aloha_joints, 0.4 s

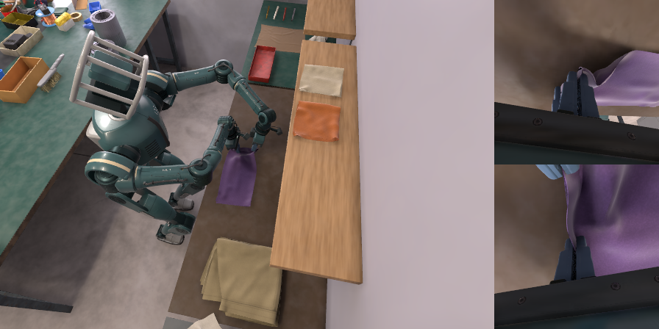R joints 83 -14 -100 73 72 -80 91, 423 161 796, 24 0 -97, -1 -100 -1, 2. L joints 93 31 -103 76 111 -83 -140, 504 153 843, -23 -16 -96, 0 -99 16, 2. Torso joints 313. Base. Camera 598 -609 1929, -9 52 -85, 99 17 0
[1.619, 0.548, -1.799, 1.319, 1.943, -1.452, -2.444, 0.02, 1.453, -0.245, -1.742, 1.276, 1.256, -1.395, 1.585, 0.02, 0.313, 0.000, 0.000, 0.000]

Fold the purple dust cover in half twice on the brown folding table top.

[1.628, 0.549, -1.804, 1.332, 1.928, -1.448, -2.430, 0.00, 1.460, -0.246, -1.738, 1.284, 1.266, -1.415, 1.587, 0.04, 0.313, 0.000, 0.000, 0.000]
